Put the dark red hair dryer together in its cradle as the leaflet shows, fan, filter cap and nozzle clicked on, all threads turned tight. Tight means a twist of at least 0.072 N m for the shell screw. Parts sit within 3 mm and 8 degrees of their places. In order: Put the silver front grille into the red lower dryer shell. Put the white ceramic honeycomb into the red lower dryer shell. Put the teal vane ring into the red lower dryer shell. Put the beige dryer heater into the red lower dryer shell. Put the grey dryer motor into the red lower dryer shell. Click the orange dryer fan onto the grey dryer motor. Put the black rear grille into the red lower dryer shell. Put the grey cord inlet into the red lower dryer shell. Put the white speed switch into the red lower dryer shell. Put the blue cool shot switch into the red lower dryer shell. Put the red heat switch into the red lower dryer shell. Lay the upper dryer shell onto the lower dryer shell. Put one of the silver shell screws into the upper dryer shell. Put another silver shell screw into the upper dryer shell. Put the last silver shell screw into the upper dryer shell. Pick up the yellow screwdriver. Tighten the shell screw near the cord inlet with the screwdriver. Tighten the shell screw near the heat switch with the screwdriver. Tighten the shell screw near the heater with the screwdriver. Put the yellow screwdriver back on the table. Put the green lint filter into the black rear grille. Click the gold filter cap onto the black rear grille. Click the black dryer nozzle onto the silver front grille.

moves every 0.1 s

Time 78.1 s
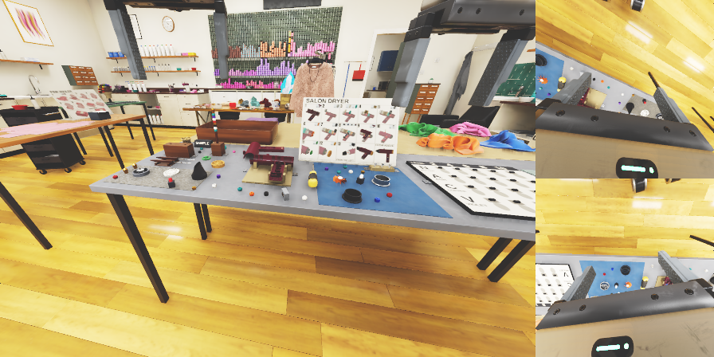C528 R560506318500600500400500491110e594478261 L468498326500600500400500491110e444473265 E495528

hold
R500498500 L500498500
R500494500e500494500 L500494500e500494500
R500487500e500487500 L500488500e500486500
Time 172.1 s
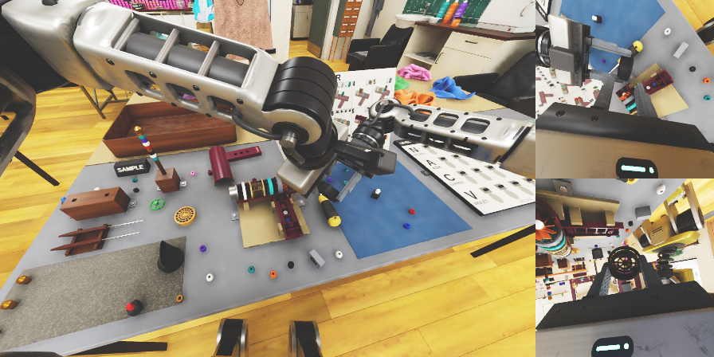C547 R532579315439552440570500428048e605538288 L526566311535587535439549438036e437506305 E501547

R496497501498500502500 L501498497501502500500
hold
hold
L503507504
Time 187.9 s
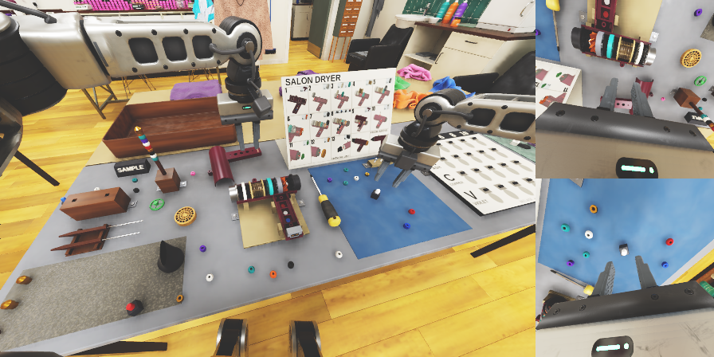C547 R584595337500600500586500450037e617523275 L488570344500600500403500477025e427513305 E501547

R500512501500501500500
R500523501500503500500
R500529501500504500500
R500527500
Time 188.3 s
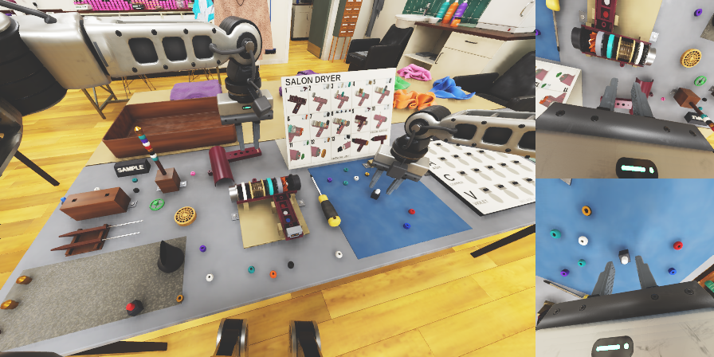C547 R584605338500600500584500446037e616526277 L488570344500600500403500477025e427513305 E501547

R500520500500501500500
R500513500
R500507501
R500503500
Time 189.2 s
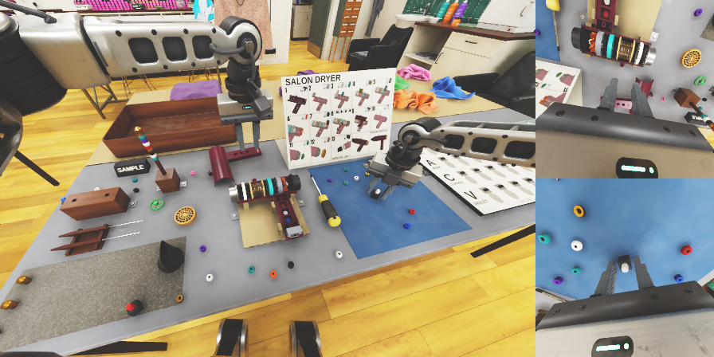C547 R584610338500600500584500446018e615529278 L488570344500600500403500477025e427513305 E501547

hold
hold
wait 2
R500489500 L490500497500496500511
R497478499 L477499493500491500500
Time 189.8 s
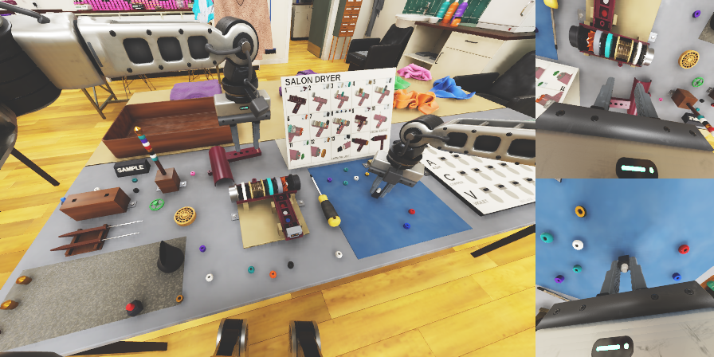C547 R584607338500600500584500446018e615528278 L485570343500600500404500473036e425513305 E501547

R482474496499495500500 L460498487500484500500
R465478491498489501500e494488507 L447497483500478500500
R451484488497484502500e489490513 L440498481500475500500
R445488485497482503500e485493517 L438498480499475500500
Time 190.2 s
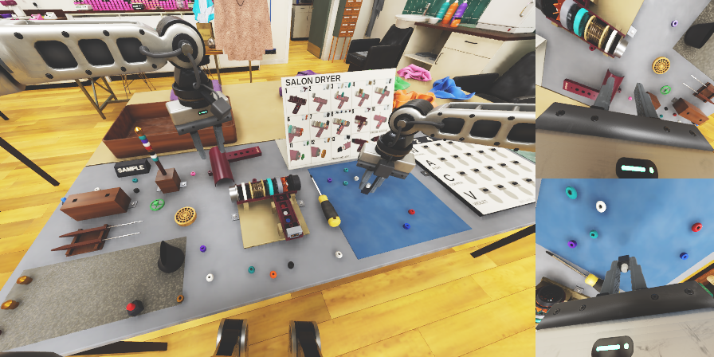C547 R568599334498600497592500461018e613524280 L462569336500600501417500444036e406512296 E501547

R442491484497482503500 L439498480499475500500
R441491485497482503500 L439497480500475500500
R441491485497481504500 L438497480500475500500e459505456
R441491484497481504500 L438499481499475500500e465508456
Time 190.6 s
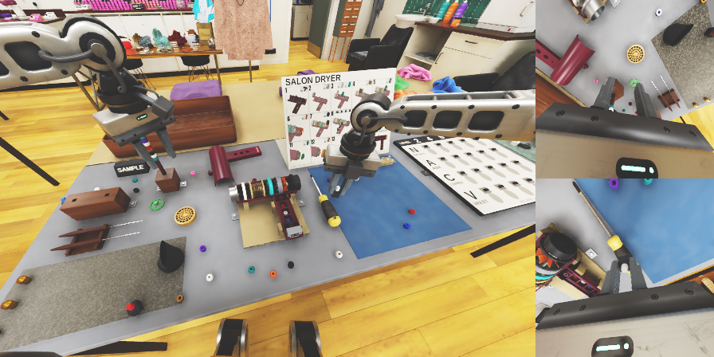C547 R543595327495600492599504488018e604522289 L436568327501600501444501417036e386515278 E501547

R442491484498482504500 L439502485499476500500e471512458
R442491485498482504500 L439507490500476500500e477514461
R445493486498482505500 L439513496500477501500e483512467
R451497487498484504500 L440517501500477501500
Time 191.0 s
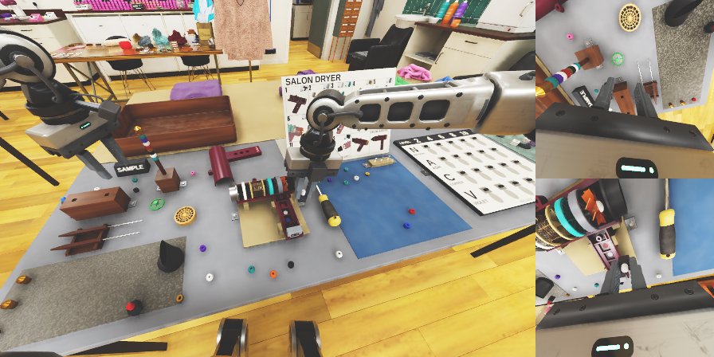C547 R519591320492599487599510514018e590521299 L410572323501600500476501403036e376520261 E501547

R466508491499490503500 L440520505500478500500
R482518495499495502500 L440523506499478500500
R494519499500498501500 L440523506499478501500
R499514500 L440522507500478501500
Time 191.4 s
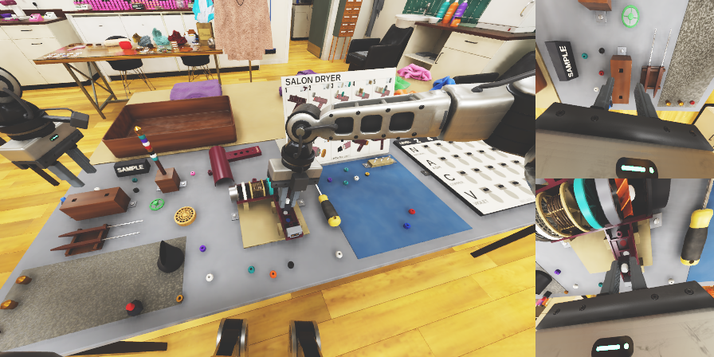C547 R512598318491599486597512522018e582525302 L384581325501600499509499400036e373525254 E501547

R500507500 L440522506501478501500
L440522507501478500500
L441522507500478500500
L444521507500479501500
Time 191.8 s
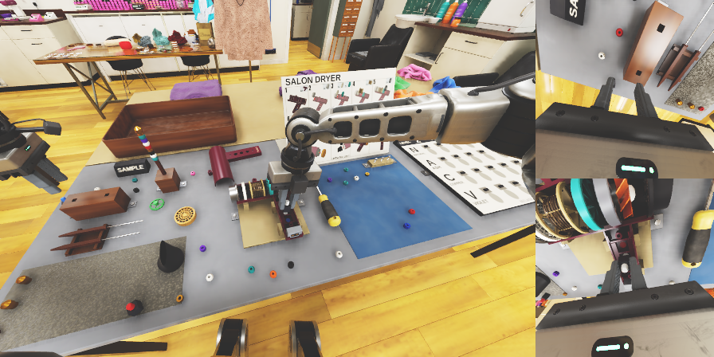C547 R512599318491599486597512522018e582526302 L359591327501600499541499409036e374527257 E501547

L457516506501484501500
L471510505501490501500e507500517
L486505504501495501500
hold
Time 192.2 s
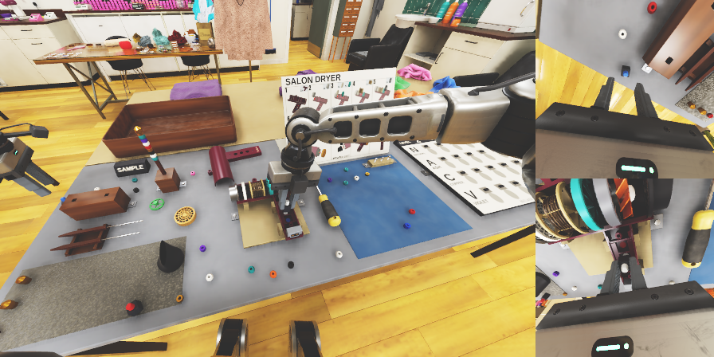C547 R512599318491599486597512522018e582526302 L348595329500600500553500415036e376527263 E501547

L501500501500500500500
L501500500
hold
R500501500 L500500500
R500502500
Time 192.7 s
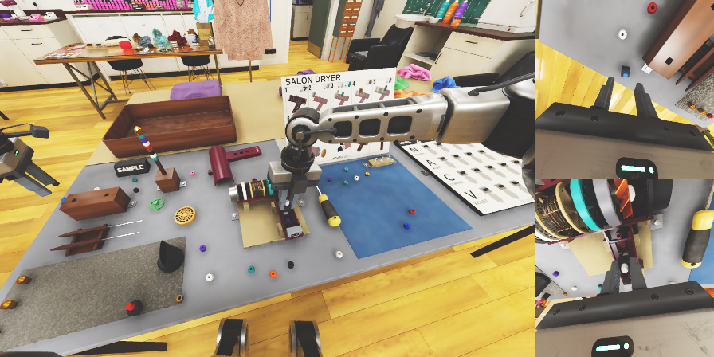C547 R512599318491599486597512522018e582526302 L348595329500600500553500415036e376527263 E501547

R500504499500499501500
R500505499
R501504500
R502502502
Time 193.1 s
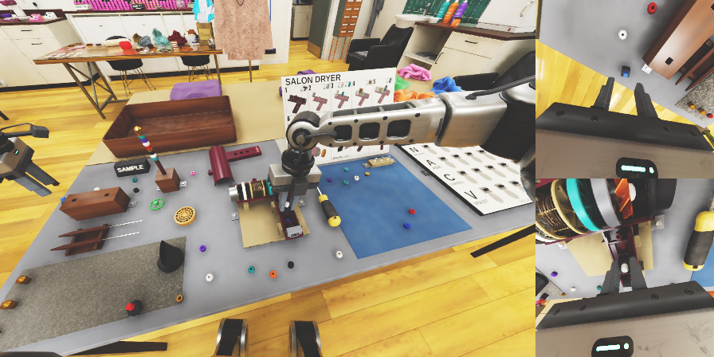C547 R512600318491599486597513522018e583527302 L348595329500600500553500415036e376527263 E501547

R502501502502500499500
R501501501504500497500
R500501501507500495500
R500501500509500494500
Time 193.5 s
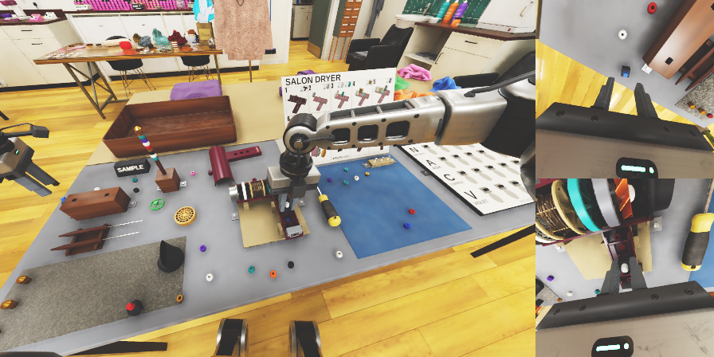C547 R512601318495600493597506523018e581526303 L348595329500600500553500415036e376527264 E501547

R500501500508499495500
R500501500506499497500e495492501
R500501500503500498500
hold
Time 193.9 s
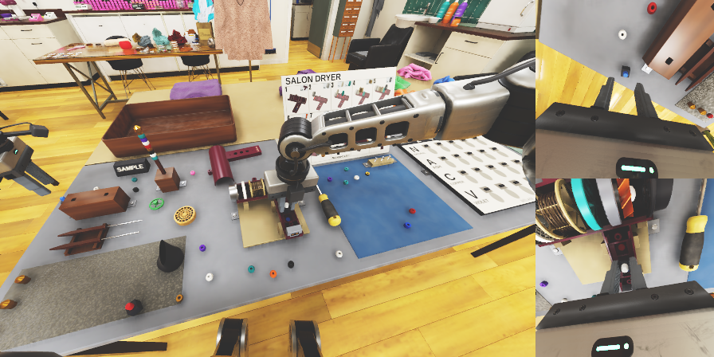C547 R512601318500600500597500524018e579522303 L348594329500600500553500415036e376527263 E501547

hold
R501501500 L500506500500499500500
R500502500 L500513500500498500500
R500503500 L501522500500497500500
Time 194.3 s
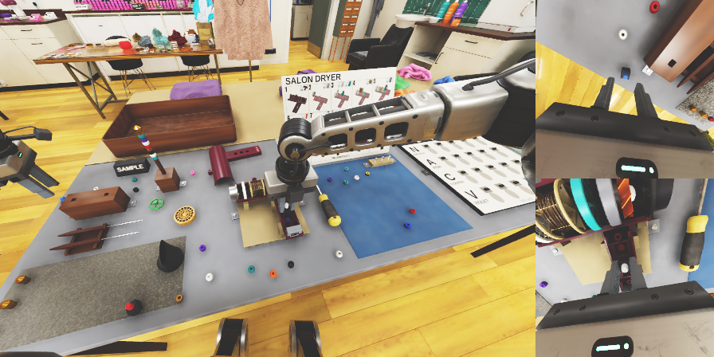C547 R512601318500600500597500524018e579522303 L348598329500600500554500416036e376528264 E501547

R500503500 L501529500500497500500
L501528499500497500500
R500501500500500500510 L500521500
R500500500500500500509 L500512500500499500500
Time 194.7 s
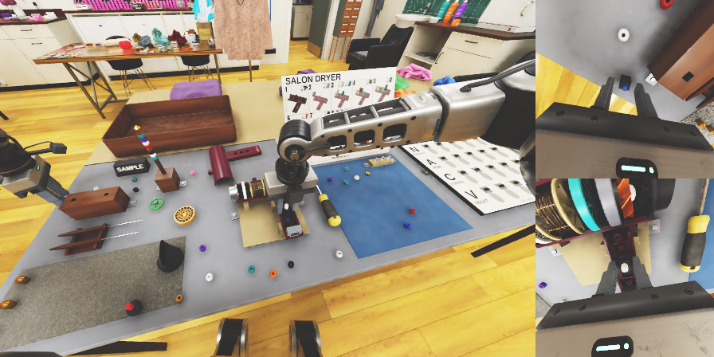C547 R512602318500600500597500524028e579523303 L348608329500600500557500418036e377531266 E501547

L500507500
hold
R500499500 L500501500500500500464
R500492500
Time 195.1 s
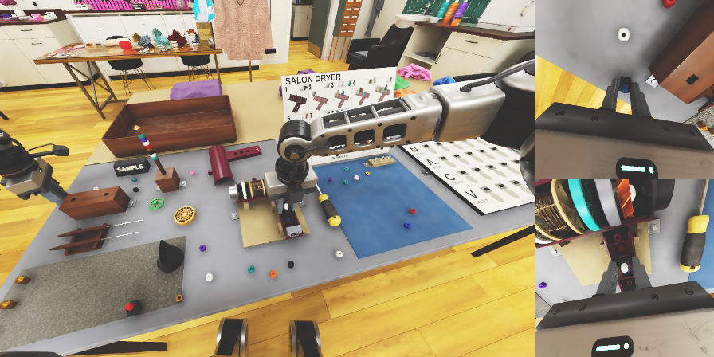C547 R512601318500600500597500524027e579523303 L348609329500600500557500418018e377532267 E501547

R500484500
R500479499
R500481499
R500488500
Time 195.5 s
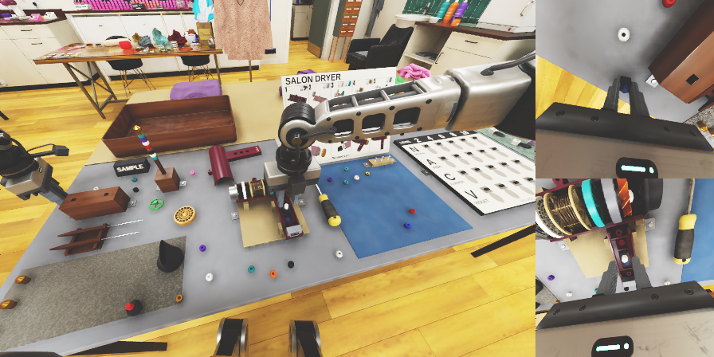C547 R512593318499600500597500524027e580519303 L348609329500600500557500418018e378532267 E501547

hold
hold
hold
R509499498500503500510 L501487500
R521498495500507500500 L503474500
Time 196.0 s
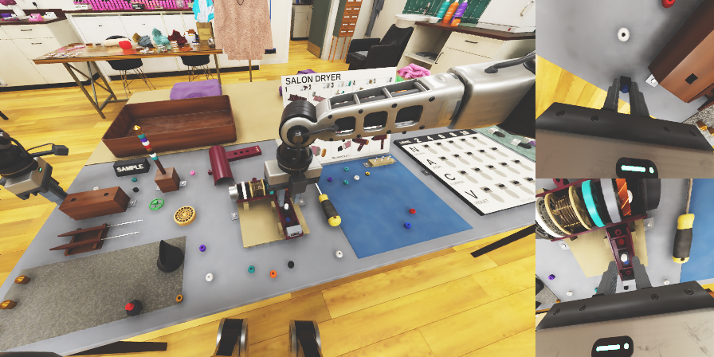C547 R513593318500600500597500523032e581518302 L349608329500600500557500418018e377531266 E501547

R538496490500512500500 L514462498500497500500
R551494487500515500500 L527456497499494499500
R558493485500518500500e550493467 L537452496499492499500e494485481
R559493484499519499500 L543454495499491499500
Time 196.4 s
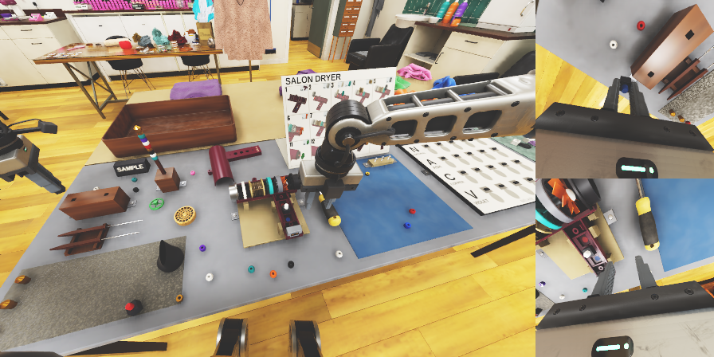C547 R533591313499600501600501502037e600517292 L358590328501600500563499422018e374526258 E501547

R558494484499518499500 L546461495499491499500
R556495485500517500500 L549469495498490498500
R543496489500513500500 L554480494498488498500
R528497492499509499500 L558492493498487498500
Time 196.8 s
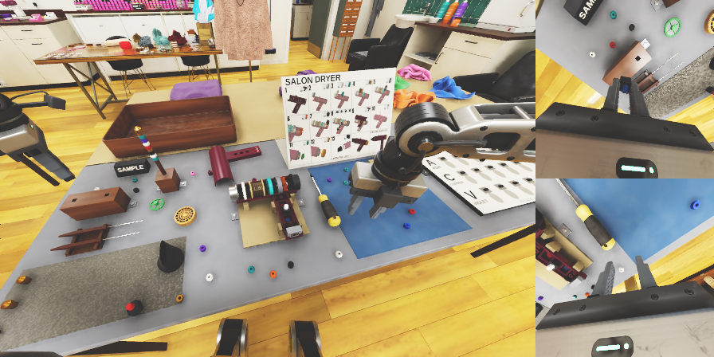C547 R555589307499600500597501478037e617519273 L379576326502600498574497433018e373524255 E501547

R514498497499505499500 L561502494498487498500
L563506494498487498500e504495511
L565507494499487498500e505492513
L564507493499486498500
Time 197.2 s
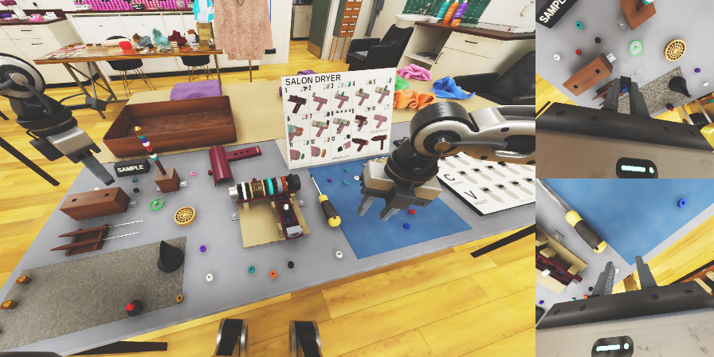C547 R559588306500600500596500473037e620519270 L406578323504600497585495448018e374522259 E501547

L564507493498486498500
L564507493498486498500
L564507494498486498500
L564508493498486498500
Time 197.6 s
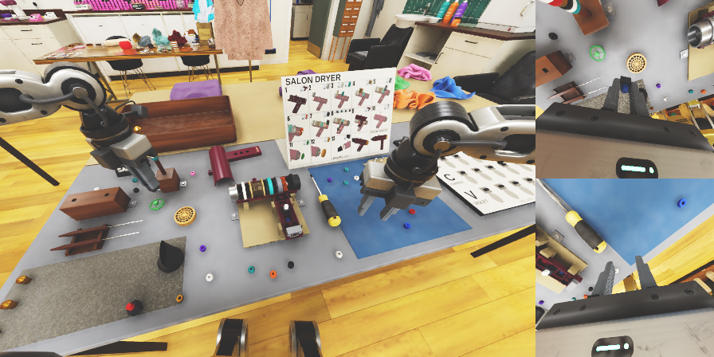C547 R559588306500600500596500473037e620519270 L433581320507600496594492467018e380520270 E501547

L564507493498486498500e527490537
L564507493498486498500
L564506494498487499500
L563507494497487499500
